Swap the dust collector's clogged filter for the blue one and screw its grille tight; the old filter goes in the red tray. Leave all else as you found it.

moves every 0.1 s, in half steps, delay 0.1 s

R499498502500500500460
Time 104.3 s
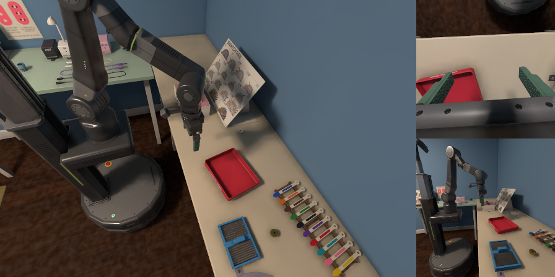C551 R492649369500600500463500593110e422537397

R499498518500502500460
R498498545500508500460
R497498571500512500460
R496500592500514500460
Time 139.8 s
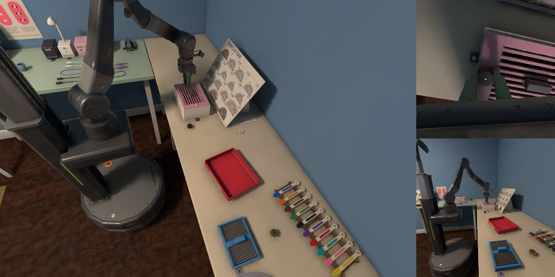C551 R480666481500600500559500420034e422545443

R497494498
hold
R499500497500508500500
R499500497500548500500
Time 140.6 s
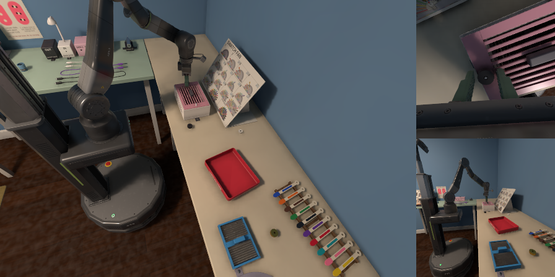C551 R480666481500600500485500401037e422546443

R499500497500610500500
R499500497501610498500
R498498499501612498500
R497496498500612500500
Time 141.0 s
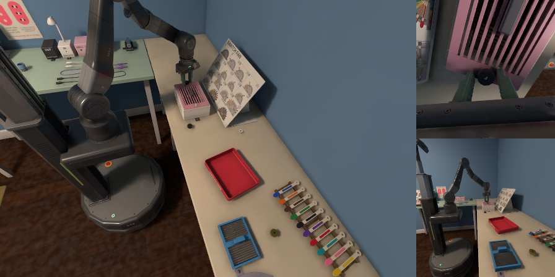C551 R480666481500600500415500447037e422546443

R498498499500612500500
R499500497500612500500
R499498497500612500500
R499498497500612500500
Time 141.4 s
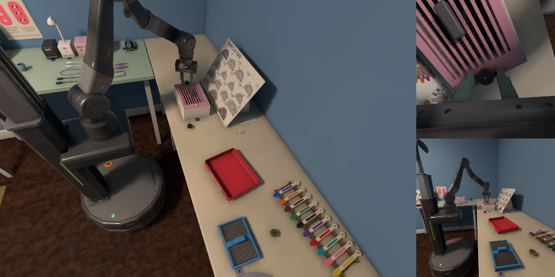C551 R480666481500600500404500529037e423546443

R498498499501610498500
R498498499501610498500
R498498499500612500500
R499498497502612501500
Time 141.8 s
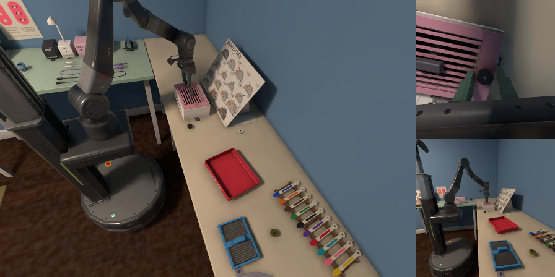C551 R480666481500600500450501586037e422546443

R499500497502612501500
R498498499500612500500
R498498499500610500500
R498498499501610498500
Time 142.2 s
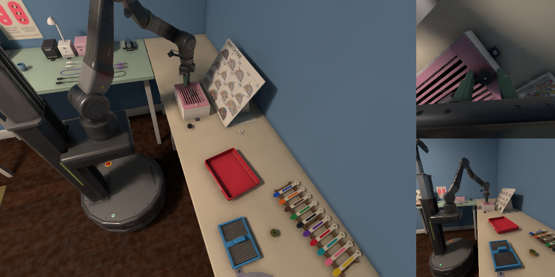C551 R480666481500600500542500591037e423546443

R499498497501604498500
R498498499500564500500
R499498497500522500500
hold
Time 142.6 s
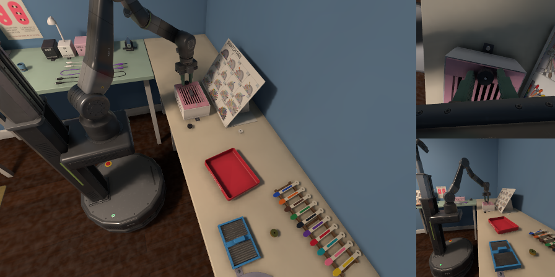C551 R480666481500600500581500559037e422546443

hold
R498500499500500500463
hold
hold
hold
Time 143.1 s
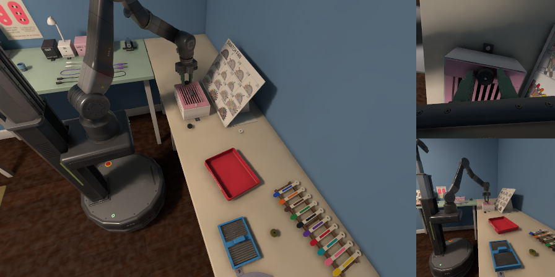C551 R480667481500600500581500559037e423546443

hold
hold
R499498497500492500500
R499496497500452500500
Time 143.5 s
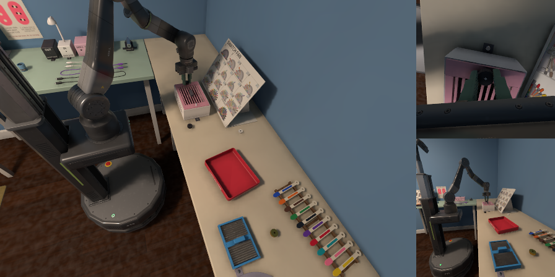C551 R480667481500600500581500559024e423546443

R498496499500410500500
R498494499500392500500
R498494499500388500500
R498492499500388500500
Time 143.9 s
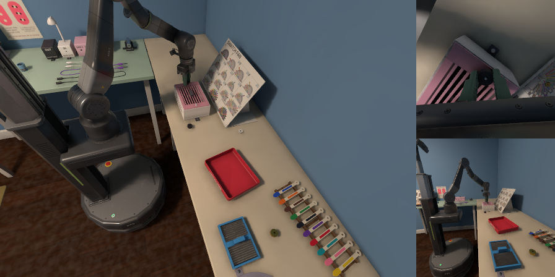C551 R480666481500600500526500597024e422546443

R498492499500388500500
R498492499500388500500
R498490499500390500500
R498490499500390500500
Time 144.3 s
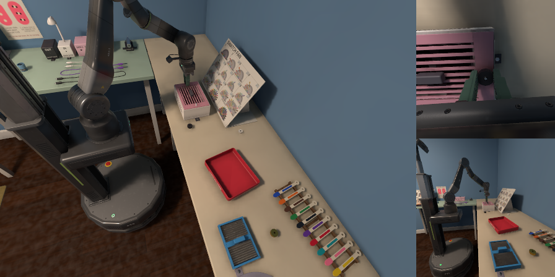C551 R480666481500600500444500583024e422545442

R498490499500388500500
R498490499500388500500
R498490499498388499500
R498490499498388499500
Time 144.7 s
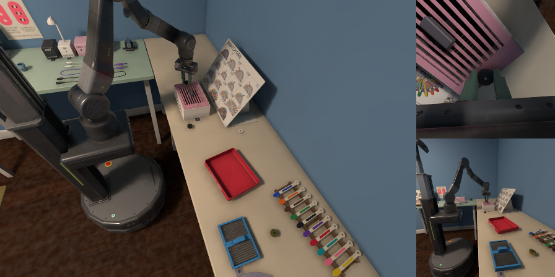C551 R480666481500600500401500512024e422545442

R498490499498388499500
R498490499500388500500
R498490499500388500500
R498490499500388500500
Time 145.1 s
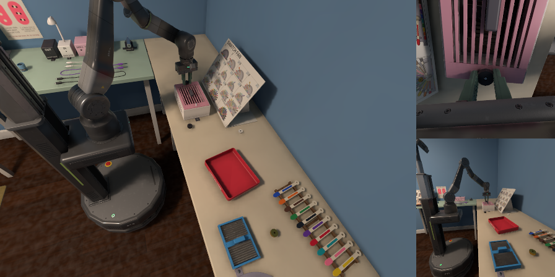C551 R480666481500600500426500433024e422545442

R498490499500388500500
R498490499498388499500
R498492499498390499500
R497492498500390500500
